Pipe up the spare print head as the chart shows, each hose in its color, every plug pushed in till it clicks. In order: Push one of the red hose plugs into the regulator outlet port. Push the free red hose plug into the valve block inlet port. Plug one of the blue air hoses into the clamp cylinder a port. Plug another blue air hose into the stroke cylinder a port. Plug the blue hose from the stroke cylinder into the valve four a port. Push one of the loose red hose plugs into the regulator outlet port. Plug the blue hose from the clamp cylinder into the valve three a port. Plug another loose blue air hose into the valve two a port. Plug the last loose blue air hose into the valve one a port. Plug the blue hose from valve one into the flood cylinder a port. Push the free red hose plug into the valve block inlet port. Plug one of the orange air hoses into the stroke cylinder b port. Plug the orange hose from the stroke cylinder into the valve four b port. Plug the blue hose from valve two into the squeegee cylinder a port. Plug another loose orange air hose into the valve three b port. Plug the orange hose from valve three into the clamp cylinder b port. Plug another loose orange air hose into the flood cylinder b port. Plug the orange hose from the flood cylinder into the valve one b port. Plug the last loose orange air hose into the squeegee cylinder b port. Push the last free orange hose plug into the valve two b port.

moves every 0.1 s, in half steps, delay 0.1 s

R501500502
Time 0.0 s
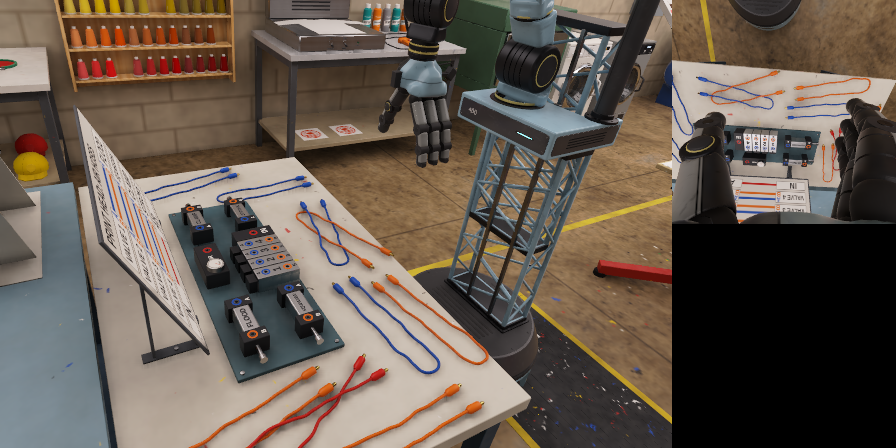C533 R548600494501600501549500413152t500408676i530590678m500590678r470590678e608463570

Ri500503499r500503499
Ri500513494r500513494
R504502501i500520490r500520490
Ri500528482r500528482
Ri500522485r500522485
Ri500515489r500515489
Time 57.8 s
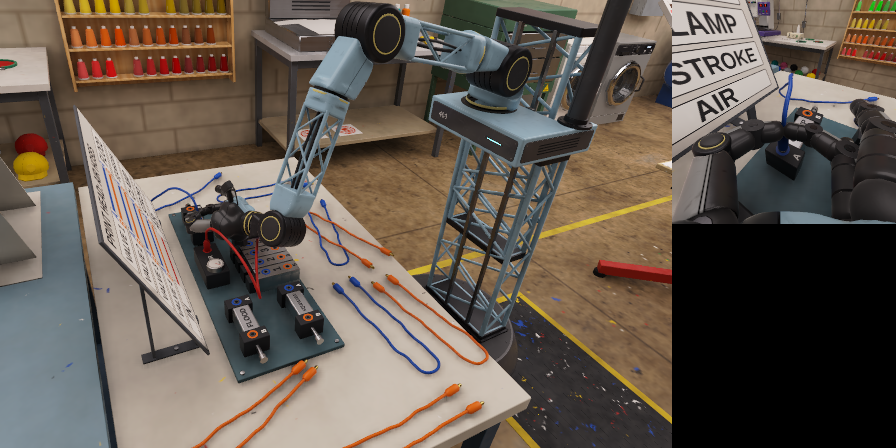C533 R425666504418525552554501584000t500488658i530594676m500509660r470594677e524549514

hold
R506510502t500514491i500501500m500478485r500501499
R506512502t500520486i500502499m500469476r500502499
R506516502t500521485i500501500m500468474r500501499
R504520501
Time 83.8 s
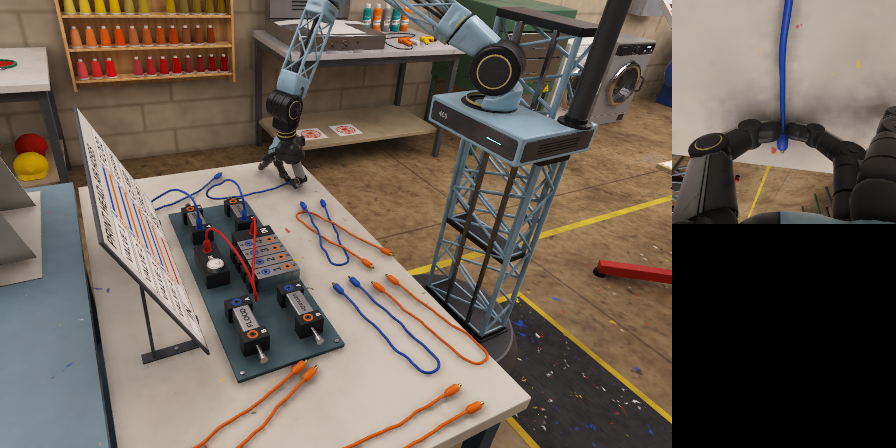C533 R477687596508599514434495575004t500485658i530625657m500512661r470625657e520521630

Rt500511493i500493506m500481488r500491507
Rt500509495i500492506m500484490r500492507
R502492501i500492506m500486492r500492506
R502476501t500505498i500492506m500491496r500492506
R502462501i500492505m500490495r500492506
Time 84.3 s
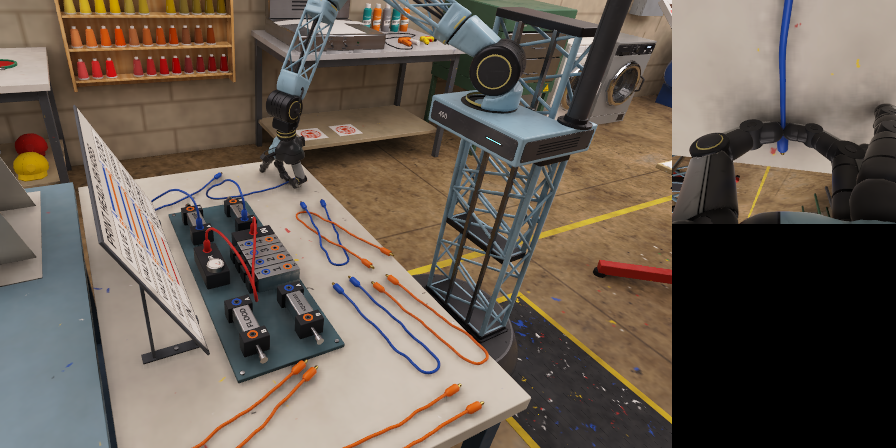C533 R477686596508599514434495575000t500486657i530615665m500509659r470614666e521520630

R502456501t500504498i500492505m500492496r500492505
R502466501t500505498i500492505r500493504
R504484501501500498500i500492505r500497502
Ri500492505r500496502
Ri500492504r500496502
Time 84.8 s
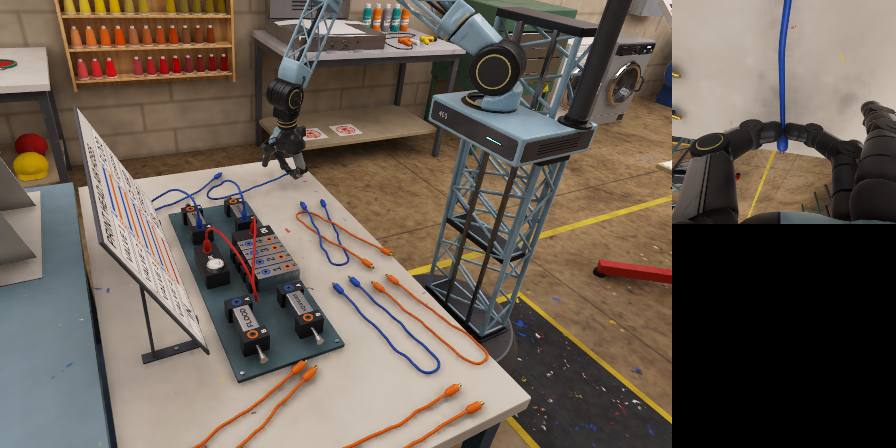C533 R477679596509599514434495575000t500486657i530603672m500509660r470605672e524515631

Rm500491495r500498501
Rr500497501
Ri500497501r500497501
hold
R500502500r500496502
Rr500496502
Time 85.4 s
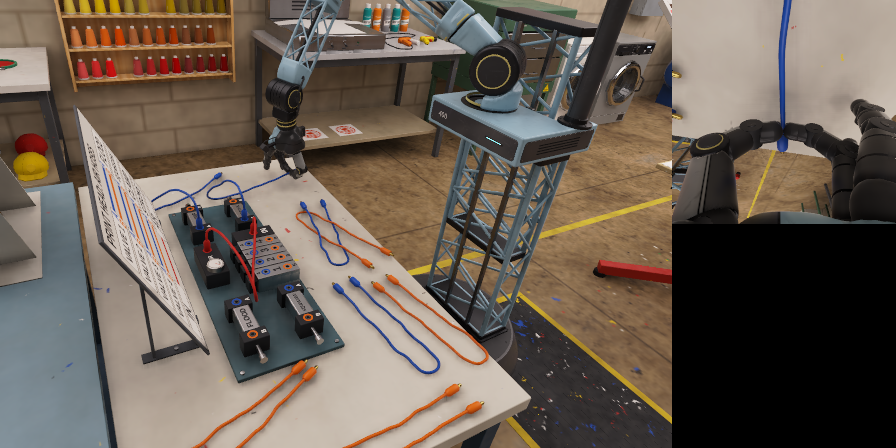C533 R477679596509599514434495575000t500486657i530595676m500509660r470598675e524516631

hold
hold
R501476484501506502500
R497448461501512502500
R493426435503524503500m500490495
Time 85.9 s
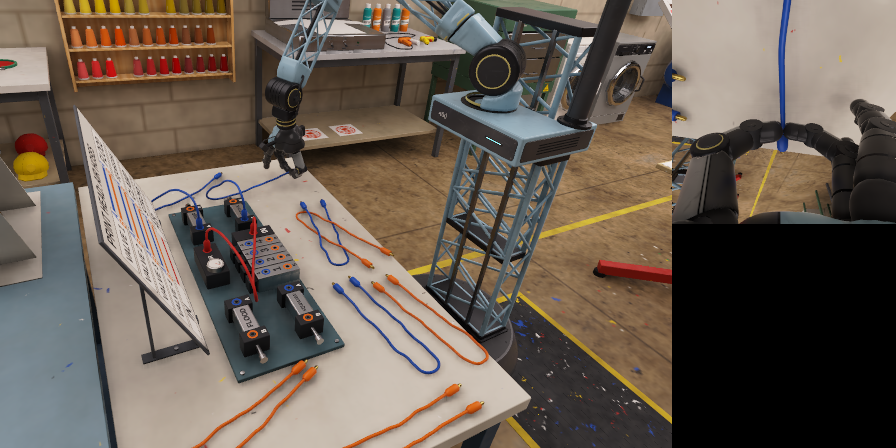C533 R476674592508599514437494577000t500486657i530595676m500509660r470595676e525512629

R492420422508534502500t500507496m500488493
R489418413511544504500t500508496m500487492e493466412
R488416410516550503500t500509495m500485491e492470401
R488416409520556504500t500510494m500483489e489478392
R488418410526556504500t500511493m500481488e486488389
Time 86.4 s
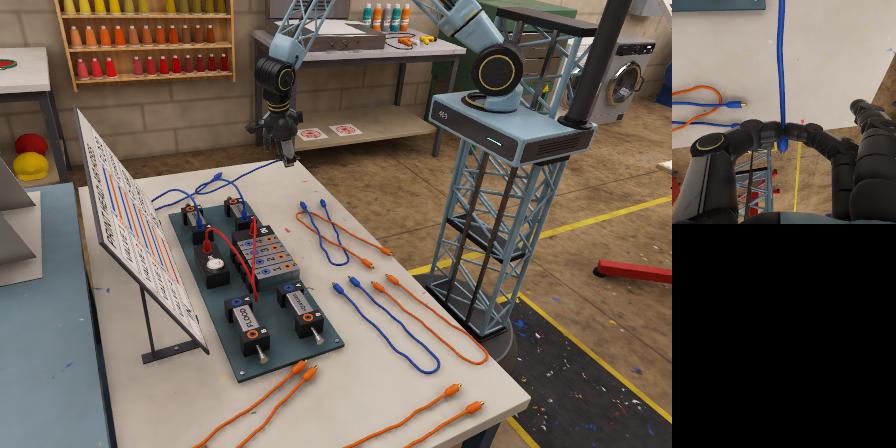C533 R474653572512597522471483594000t500487657i530595676m500509660r470595676e527501609

R489422413533554508500e481500390
R492426418536550511500
R492434424540544514500t500511494
R491442428540538519500
R491452428542534521500
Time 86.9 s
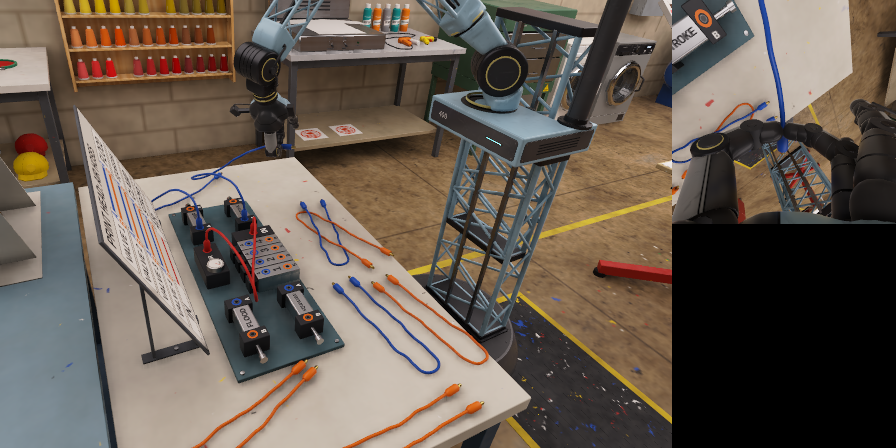C533 R471635552516588544514454588000t500487657i530594676m500508660r470595676e526498582

R491460426542528527500
R491468426543522532500
R492474422541518536500
R491482420541514544500
R491490420539510550500
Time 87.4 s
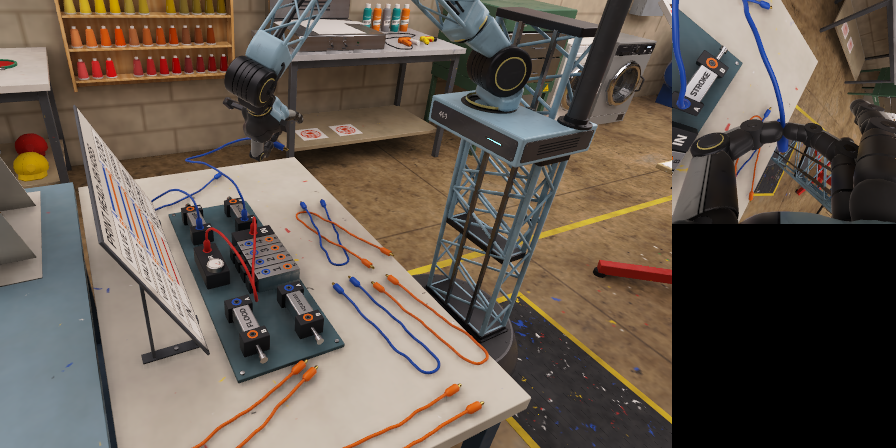C533 R467627534506572570546436562000t500487657i530594676m500508660r470595676e527503553

R490496415537506555500
R489500411534500560500
R489504407530494568500
R489508398523486574500
R488516394518482579500
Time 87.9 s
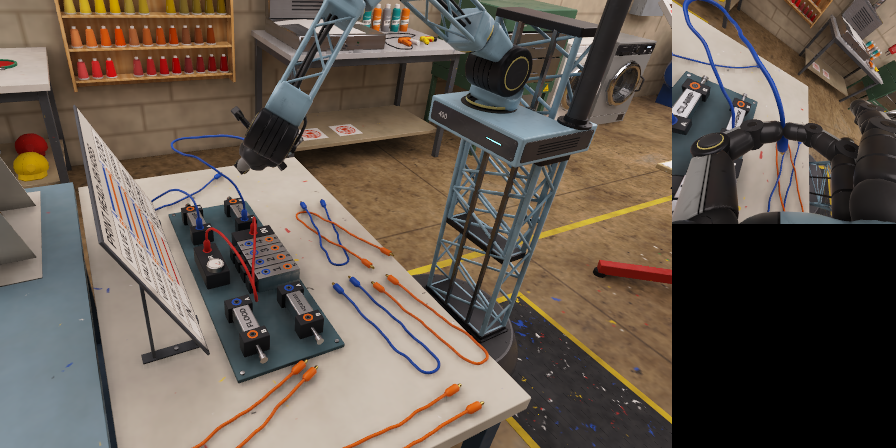C533 R463626511475545586577455546000t500487657i530594676m500508660r470595676e535515522

R486536393510476578500
R487560406505474573500t500512493
R491584434500474556500
R497600463498480541500
R498600487497486522500
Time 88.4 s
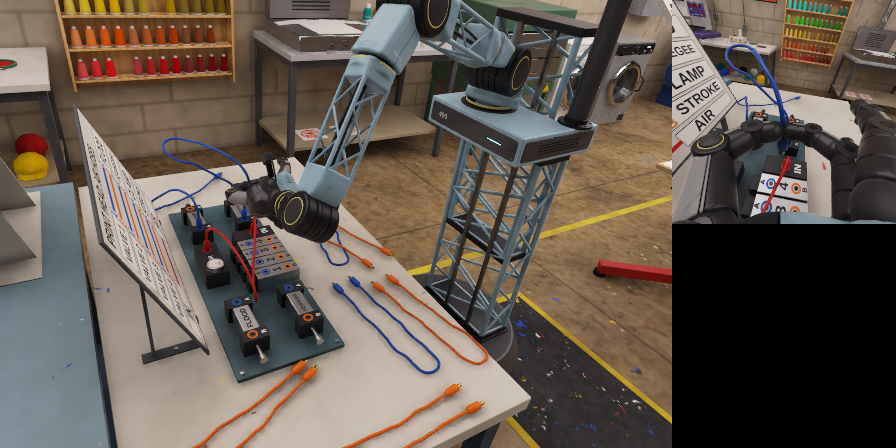C533 R459640491443519580581498558000t500487657i530594676m500508660r470595676e543536498

R499596498
R499582504
R499568504
R501540502
Rt500508495i500499500m500487492r500499500
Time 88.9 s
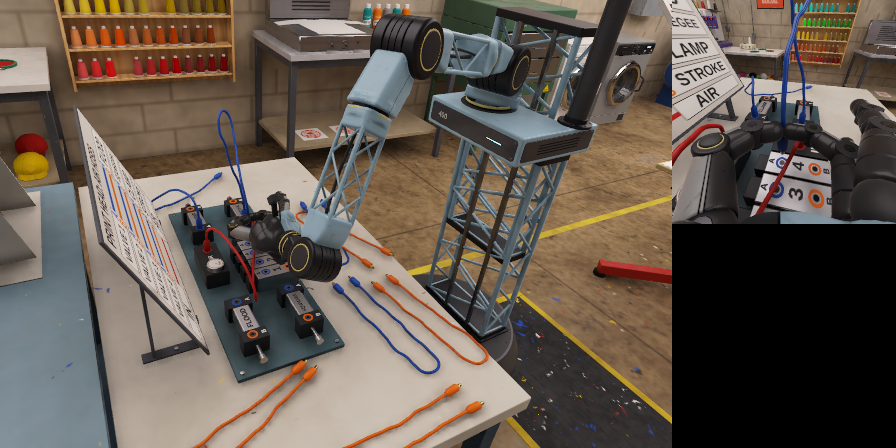C533 R459658490440517578579501561000t500487657i530594676m500508660r470595676e541552494

R503502503500500500500t500507496m500488493
Rt500505497m500491495r500499500
R501502502
Ri500501500
Rr500501500
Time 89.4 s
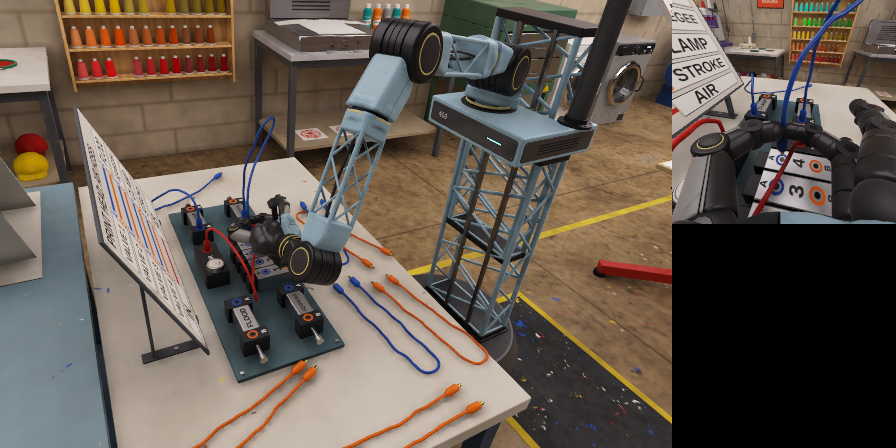C533 R459659490440517578579501561000t500486658i530594676m500509660r470593677e541552494

hold
hold
hold
hold
hold
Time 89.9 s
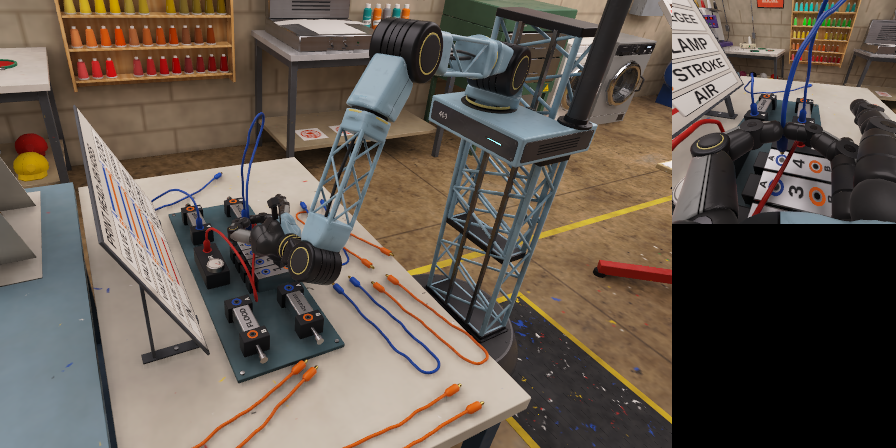C533 R459659490440517578579501561000t500486658i530594676m500509660r470595677e541552494

hold
hold
hold
hold
hold
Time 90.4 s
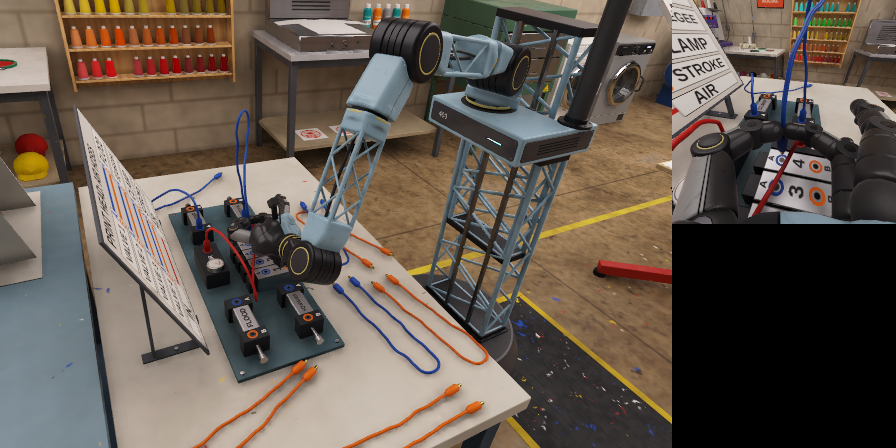C533 R459659490440517578579501561000t500486658i530594676m500509660r470595677e541552494

hold
hold
R501508504
R498514506
R498520506
R499518502
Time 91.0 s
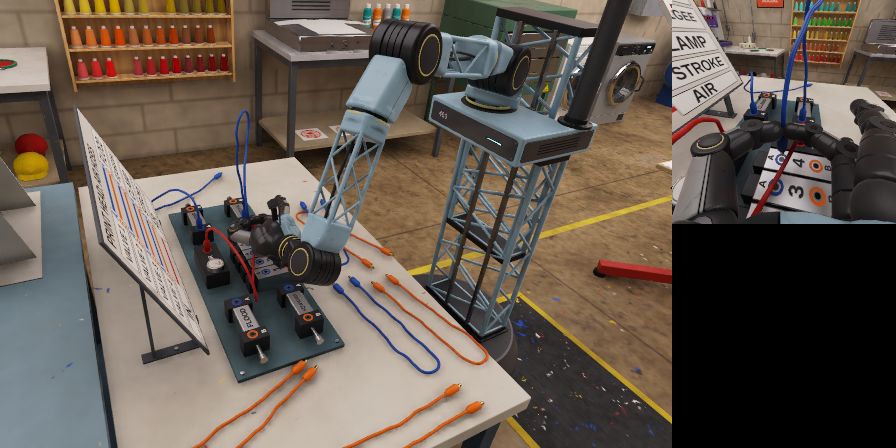C533 R458661491440517578579501561000t500486658i530594676m500509660r470595677e541554494

R502516501
R502514501
R501514502
R503512503
R504512501
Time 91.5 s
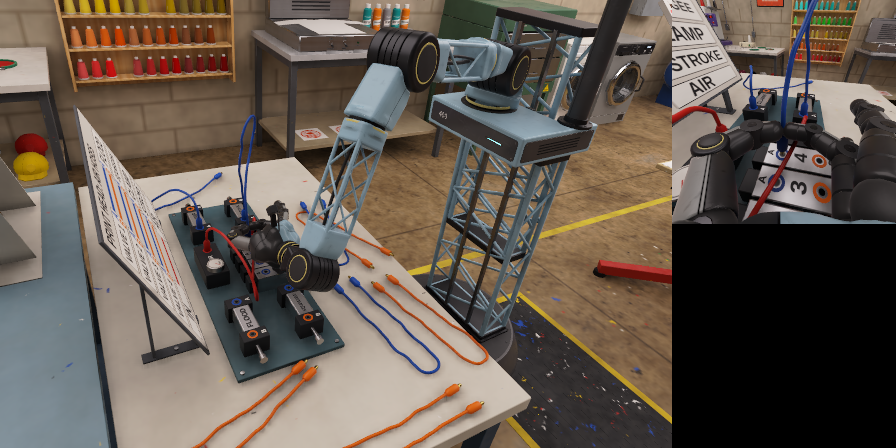C533 R458664491440517578580501561000t500486658i530594676m500509660r470595677e540557493

R504510499
R504512499t500507497m500489494
Rt500508496m500487492
R504510501t500509495m500485491
Rt500510494m500483490
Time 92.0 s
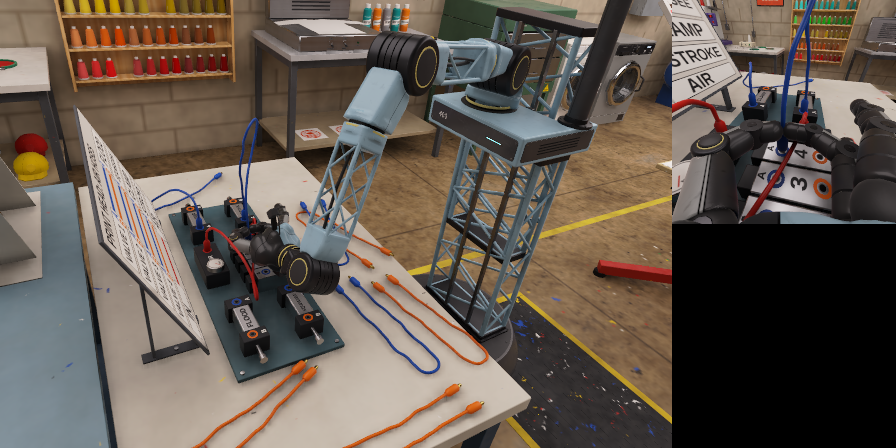C533 R459666491440517578579501561000t500486658i530594676m500509660r470595677e540558493

Rt500512493m500482488
Rm500481488
hold
hold
hold
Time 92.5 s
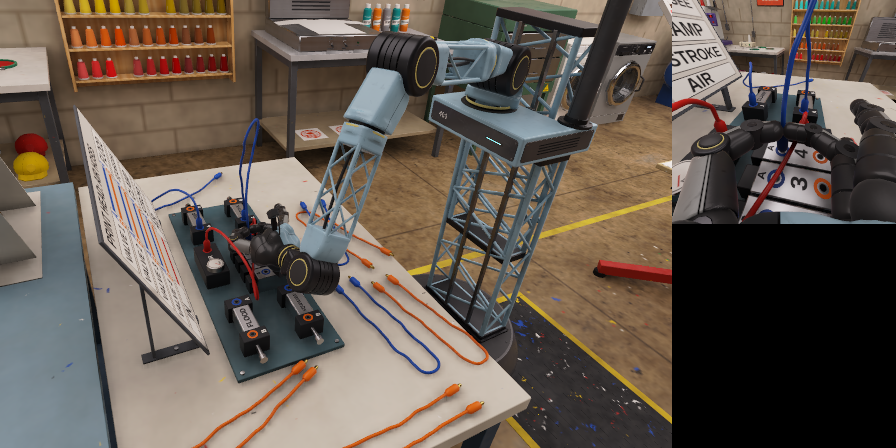C533 R459666491440517578579501561000t500487658i530594676m500508660r470595677e540558493

hold
hold
hold
hold
R504508501t500514491i500501500m500478484r500501499
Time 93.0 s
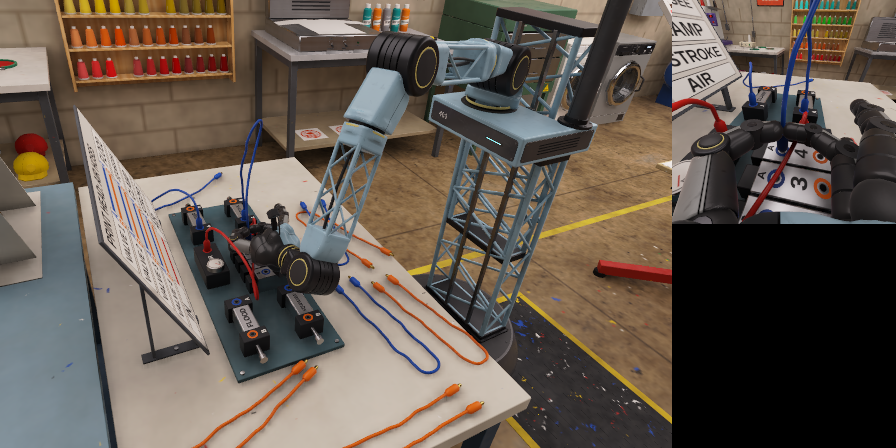C533 R459666491440517578579501561000t500487658i530594676m500508660r470595677e540558493

R504512501t500520486i500502499m500469475
R504516501t500521485i500501500m500468474
R504520501
R504522501t500521485i500499500
R504524501r500499500
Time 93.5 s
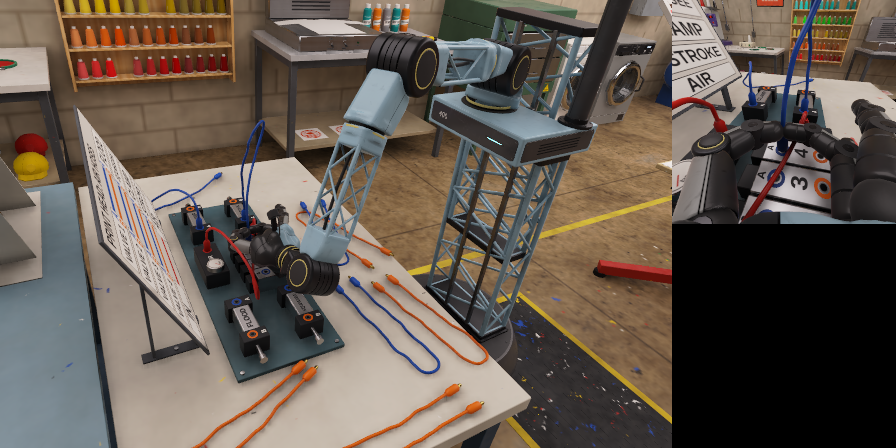C533 R459667491440517578580501561000t500487658i530596676m500507660r470595676e540560493

R501518502i500499500
hold
R501518502
hold
R501518502
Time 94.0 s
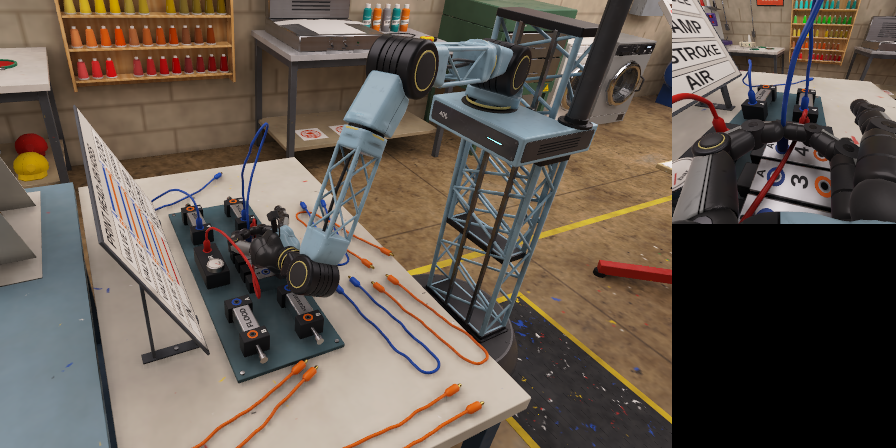C533 R459667491440517578579501561000t500488657i530595676m500508660r470594676e540560493

hold
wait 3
R501518504
R498518506
R498522506
R498526506
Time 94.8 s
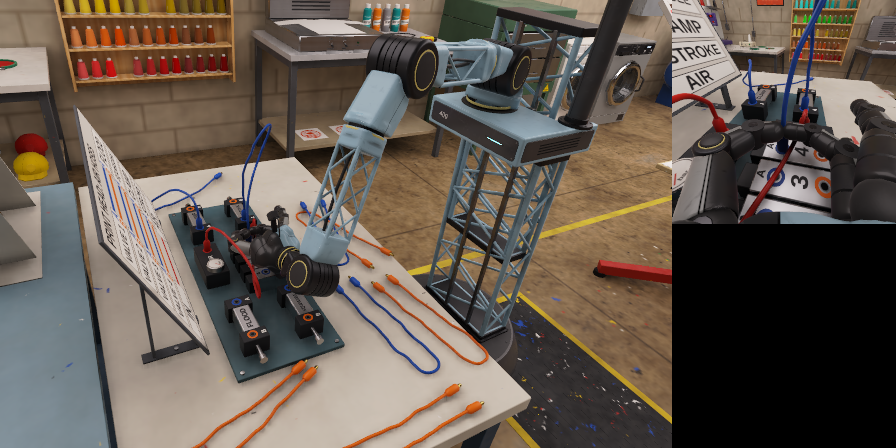C533 R458667491440517578579501561000t500488657i530595676m500508660r470594676e540560493

hold
hold
Rt500476513i500495501m500511506r500500501
Rt500470512m500514507r500497503
Rt500467513i500495501m500516508r500494504
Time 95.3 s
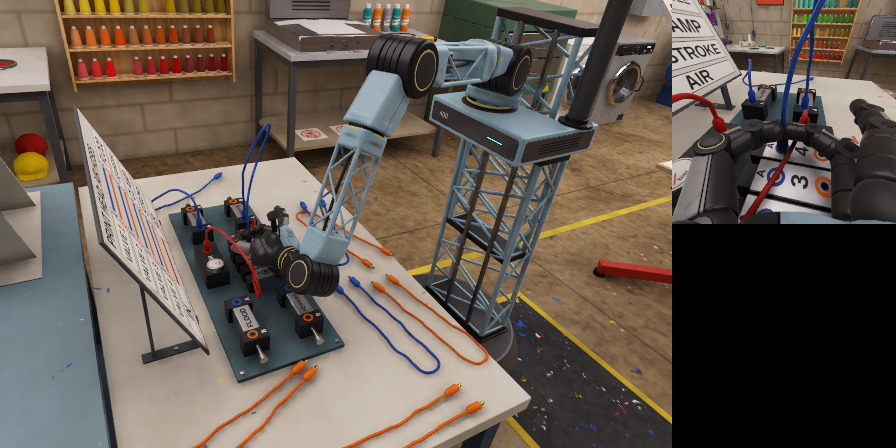C533 R459669491440518578579500561013t500477665i530591677m500513663r470596676e540560493

Rt500470506i500494501m500518507
Rt500480501i500494501m500518506r500489505
Rt500492499i500494501m500518505r500488505
Rt500500498i500494500m500513504r500487505
Rt500504499i500494500m500508503r500489504
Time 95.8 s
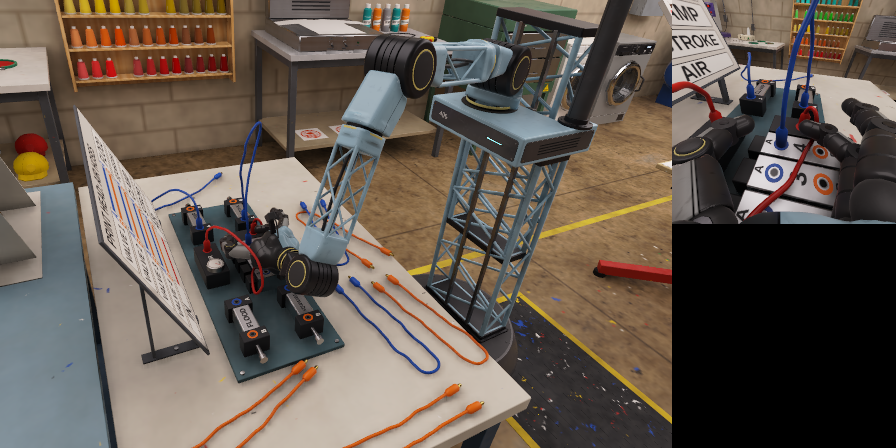C533 R459669491441520578580497561061t500449671i530582678m500533671r470593677e539560494

Rt500500501i500496500r500490503
Rt500498501m500504501r500494502
R496512505t500496502r500497501
Rr500501500
Rr500504499
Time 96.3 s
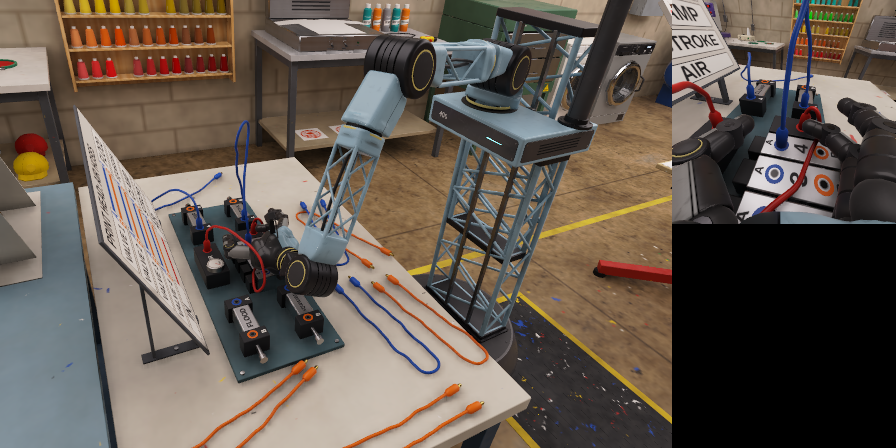C533 R458669491441520578580497560064t500447672i530578678m500535672r470593677e539560494

R504504499498500508500r500502500
R517486480493500504500r500500501
R525472466480500496500r500497502
R525474466464500481500t500502501m500503502
R514484481452500467500t500508502m500502503r500499500
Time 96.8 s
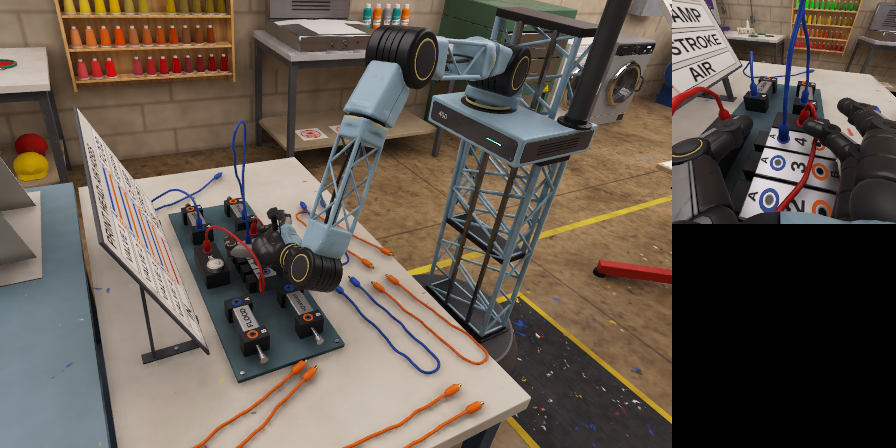C533 R462666485443533575579500561066t500446672i530578678m500536672r470594677e539550496

R505494489445500460500t500511503m500499504
R503494489444500458500t500511503
R505494489444500456500t500508502m500500503
R505492491444500456500t500506501e447440611
R504490493446500458500e450454608
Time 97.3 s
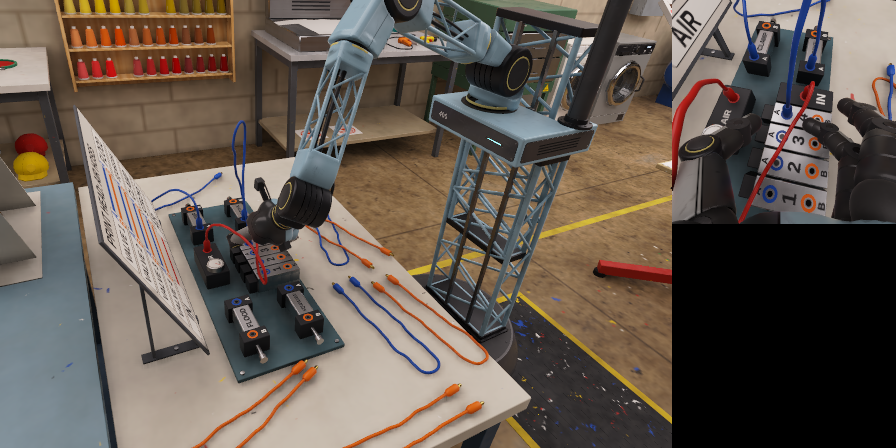C533 R464665482462579549580501560054t500459675i530578678m500536677r470594677e528526521

R505486491450500460500m500500501e447472611
R503476489455500463500
R504462487459500469500
R506438479473500479500
R509422476
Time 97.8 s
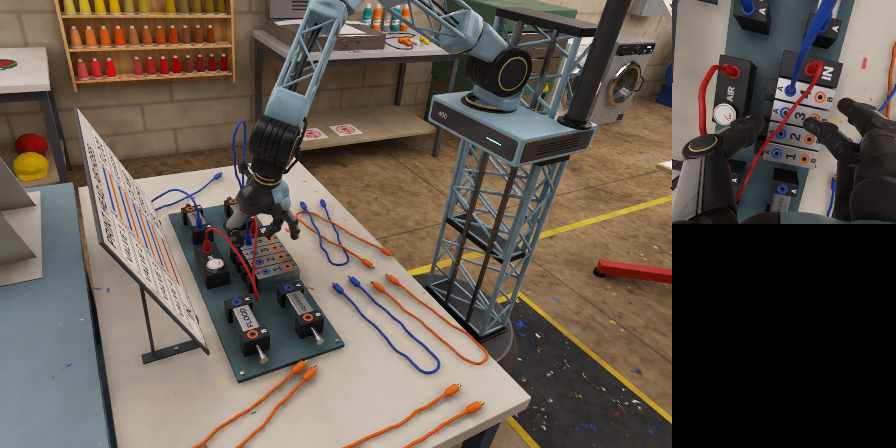C533 R465657477486597518580501560053t500461676i530578678m500537678r470594677e521517545

R510422474
R509434478
R505458489
R503484497
hold
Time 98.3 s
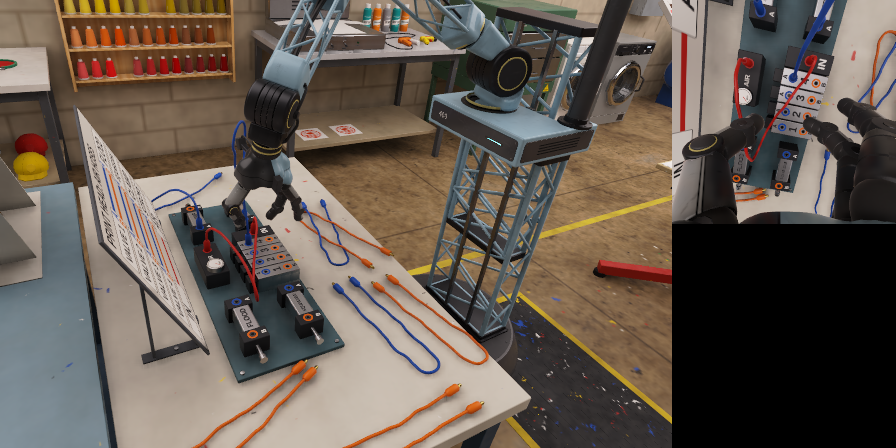C533 R467643472487598517580500560052t500461676i530578678m500537678r470594677e524511547

hold
hold
R498470512501494498500t500494495i500546479m500507495r500531480
R492438525501488496500t500497490m500503490
R485402542504478495500t500501486m500499486
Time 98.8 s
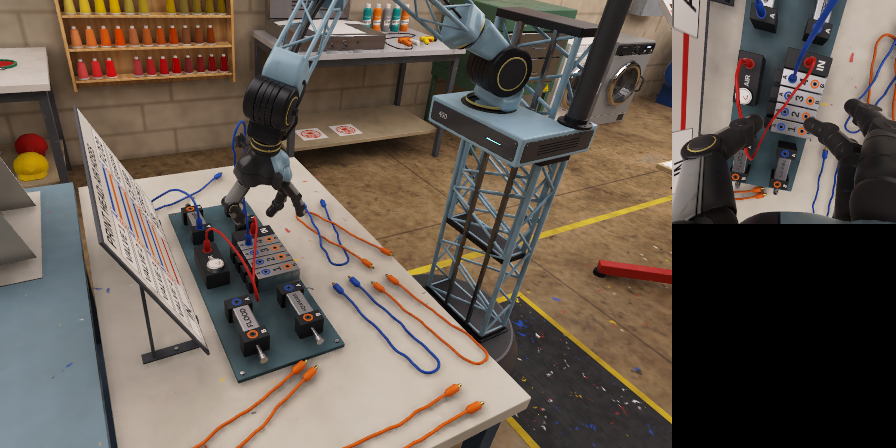C533 R466638474488598517578499563057t500458672i530613666m500539674r470616664e525508550

R481392557504468493500t500507486m500494487
R468404578507460492500t500508490m500491491
R458428602508454488500m500490496
R449460620508448486500t500504498m500491499
R445484625508444486500t500503500
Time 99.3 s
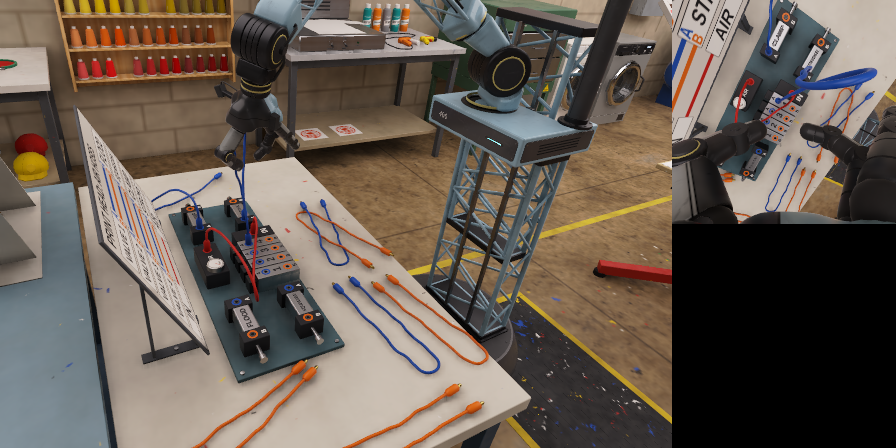C533 R457617495489598517550490586036t500468657i530624657m500527660r470625657e527499570

R444498629508440486500t500503501
R446502628507438483500t500505502
R446512630507436483500t500504501m500498499r500499500
R446524628505436483500t500506499i500497502m500493497r500497503
R448540622505434483500t500502500i500501499m500500499r500500499e465554567
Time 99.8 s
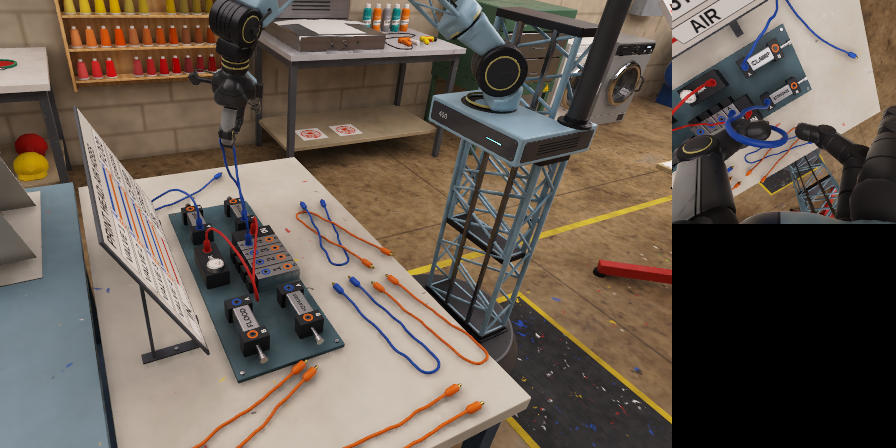C533 R444619527493598518495482598026t500473658i530624658m500522660r470624658e522503593

R452556617505434485500t500501499i500500499m500497499r500500501e462564562
R454572609505434485500t500500501i500502498m500503501r500501499
R458582604503436484500
R457588600502440486500r500502498
R459590600502442488500
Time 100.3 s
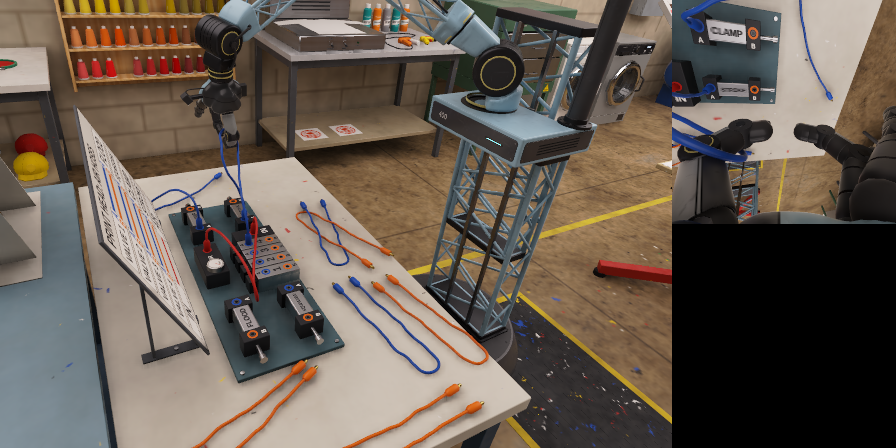C533 R432636554497598517441484579026t500474658i530624657m500523659r470625657e515518611

R459588600502446488500
R459588600499450489500t500501499
R458588602499456489500t500501499
R457588606499458491500
R456588608500464494500t500504499
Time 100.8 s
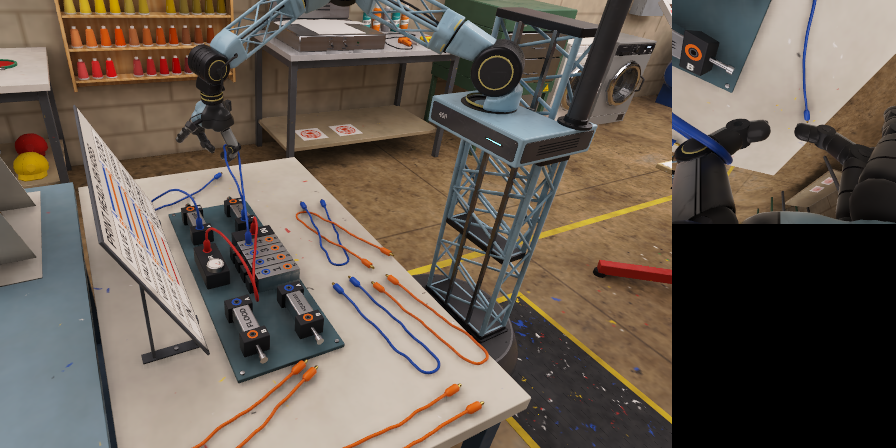C533 R422659575500599517413492549031t500469659i530625657m500523660r470625657e510538623

R458588610497468495500t500507498
R477584568495480496500
R489570530499488498500t500504499
R496540507
R499516502
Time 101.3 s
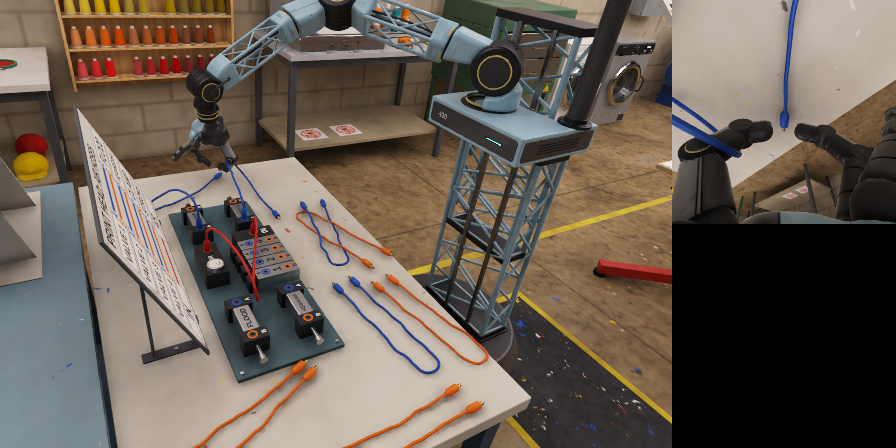C533 R416677591501599517406496534025t500475657i530624657m500523660r470625657e507554629

hold
Rt500501500
hold
Rt500497500m500504500
Rt500492500m500508500
Rt500487500m500511500
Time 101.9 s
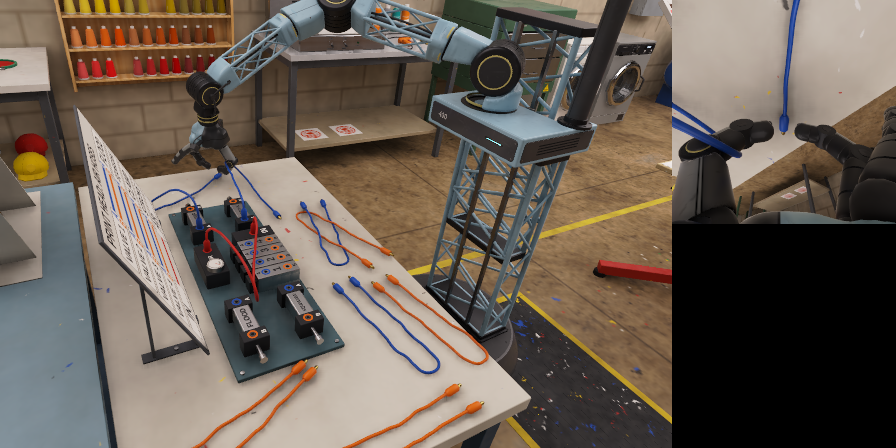C533 R416678591501599517406495534027t500474657i530624657m500525660r470625657e507553629

Rt500483505m500512505
Rt500480511m500512510
Rt500480514m500510513
Rt500488510
Rt500498504
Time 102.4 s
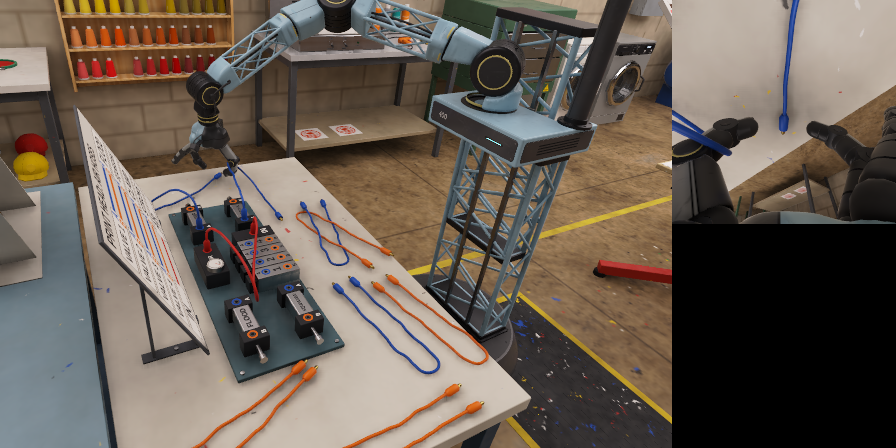C533 R416678592501599517406495534071t500448669i530624657m500543671r470625657e507553629

Rt500504500
Rt500511496
Rt500513494
hold
R506498495t500508497
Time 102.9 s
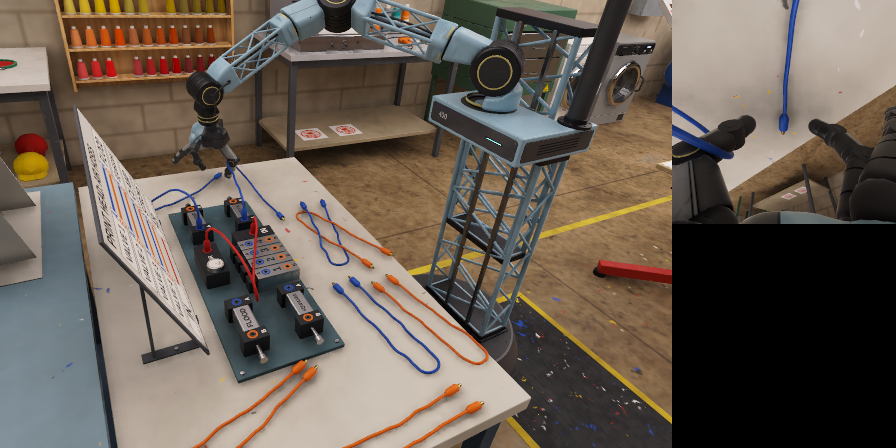C533 R416678592501599516406495534065t500455668i530624657m500544673r470625657e507554629

R517498486t500504500
R525498480t500502501
R530498478t500500502
R530500478t500499503
R528500477t500499503
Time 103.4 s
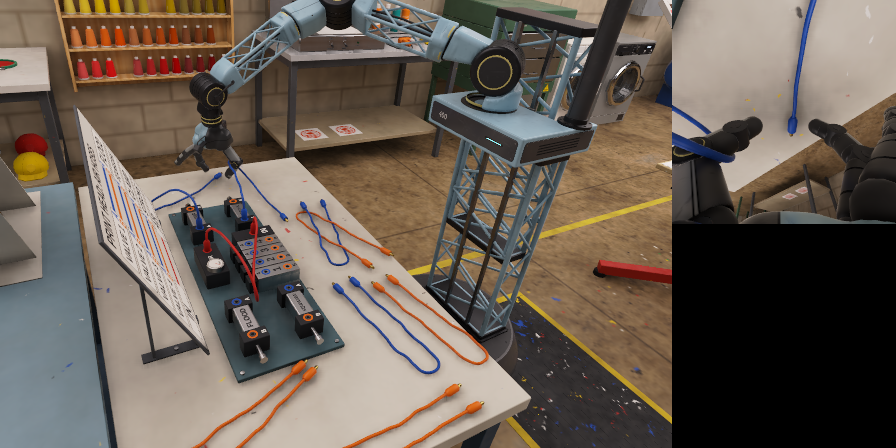C533 R420677588501599516406495534060t500460668i530624657m500543674r470625657e508550629

R528498477t500498502
R527498479t500496502
R524494482
R521484486t500497501
R514474490
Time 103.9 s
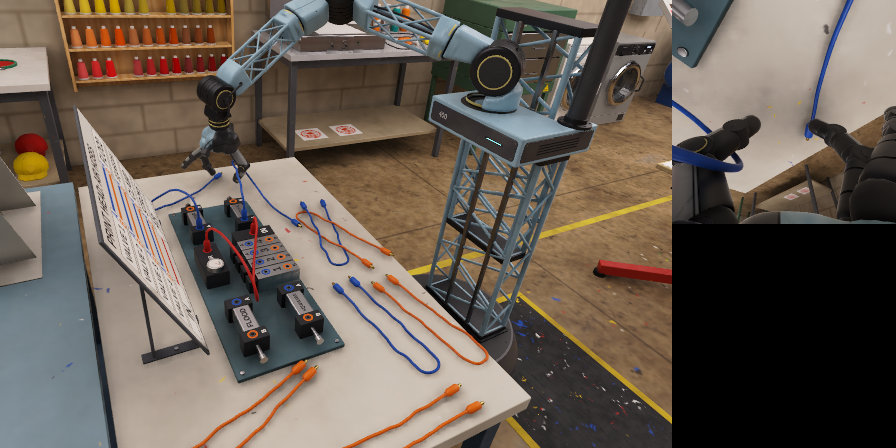C533 R426677582500599516406495534064t500456671i530624657m500543674r470625657e509546629

R509468497
R504474501
hold
hold
hold
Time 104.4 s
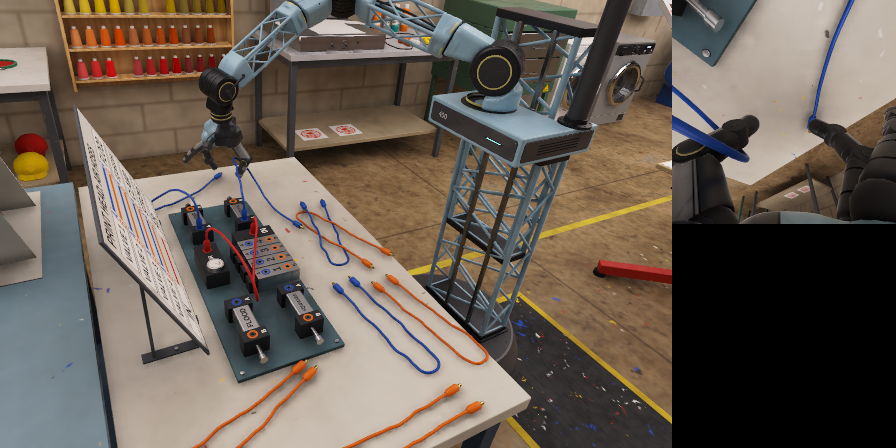C533 R428671582501599516406495534065t500455671i530624657m500543674r470625657e510543629

hold
hold
hold
Rt500485504
Rt500496504
Rt500497504
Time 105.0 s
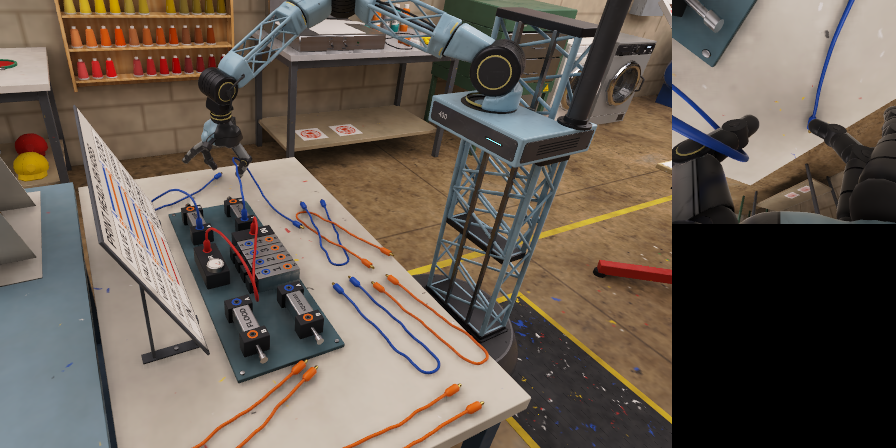C533 R428671581501599516406495534071t500449673i530624657m500543674r470625657e510543629

Rt500497503
Rt500494503
Rt500492502
Rt500492502
Rt500491502
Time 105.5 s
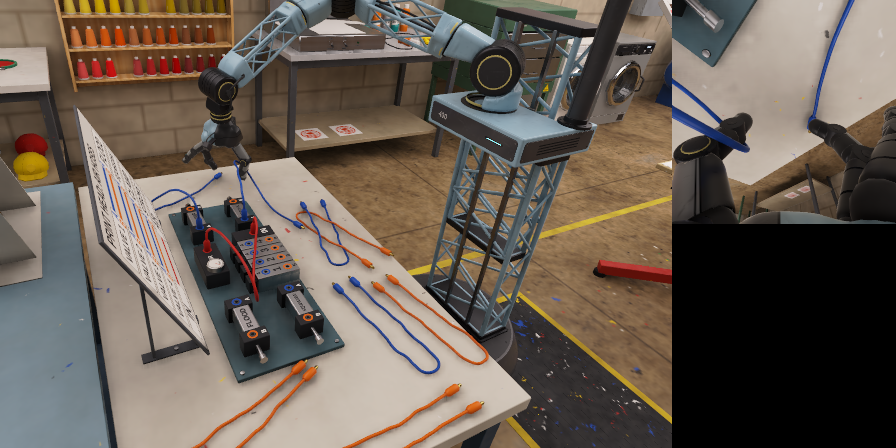C533 R428671581501599516406495534078t500442678i530624657m500543674r470625657e510543629

Rt500491501
Rt500491501
Rt500490500
Rt500490500
Rt500490499
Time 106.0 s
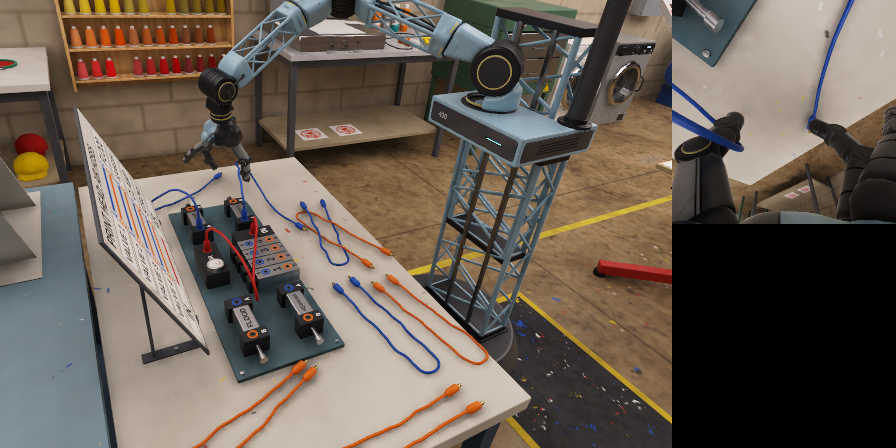C533 R428671581501599516406495534091t500429679i530624657m500543674r470625657e510543629

Rt500490499
Rt500490499
Rt500491498
Rt500490498
Rt500490497
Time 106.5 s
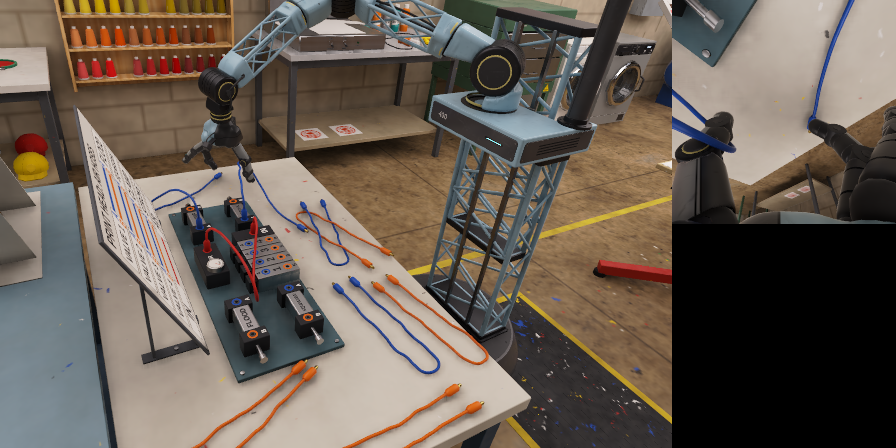C533 R428671581501599516406495534105t500415678i530624657m500543674r470625657e510543629

Rt500491497
Rt500490496
Rt500491496
Rt500491496
Rt500493496
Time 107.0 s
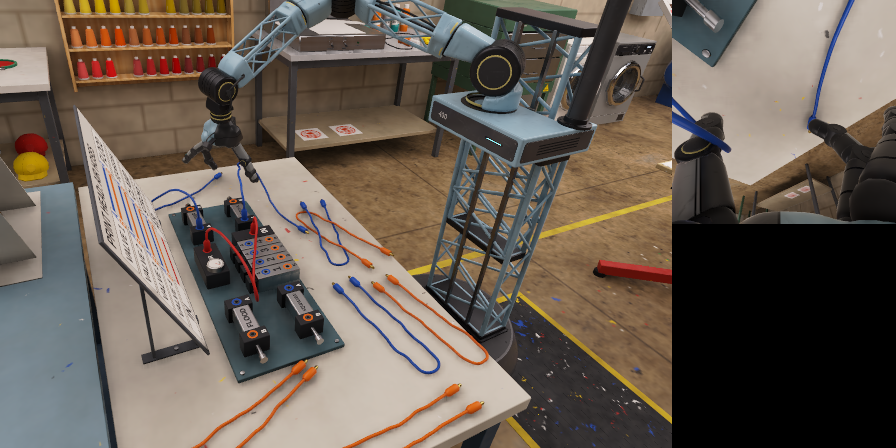C533 R428671581501599516406495534118t500402673i530624657m500543674r470625657e510543629

Rt500496498
Rt500499499
hold
hold
hold
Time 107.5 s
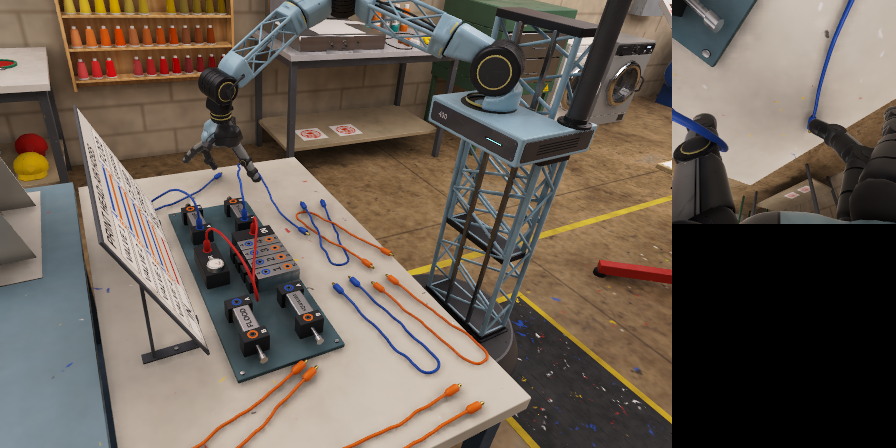C533 R428671581501599516406495534122t500398671i530624657m500543674r470625657e510543629

hold
hold
hold
hold
hold
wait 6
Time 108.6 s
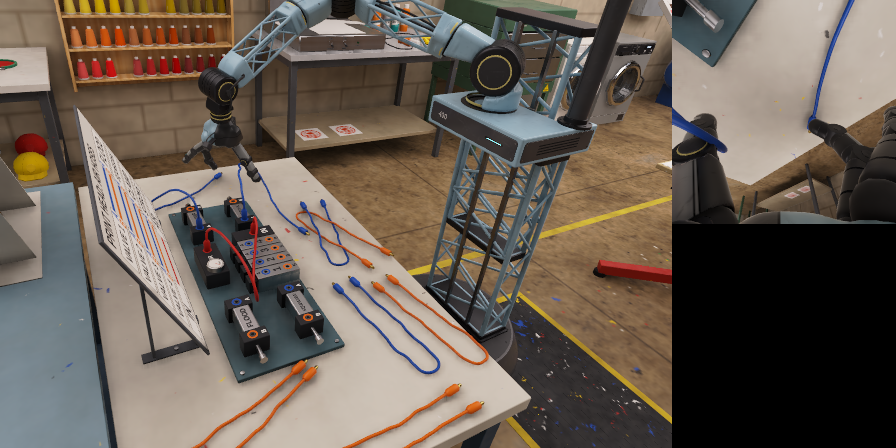C533 R428671581501599516406495534122t500398671i530624657m500543674r470625657e510543629

R509480499499500498500
R516460496496500493500
R518444495495500490500
R520446496494500486500
R519448493495500484500
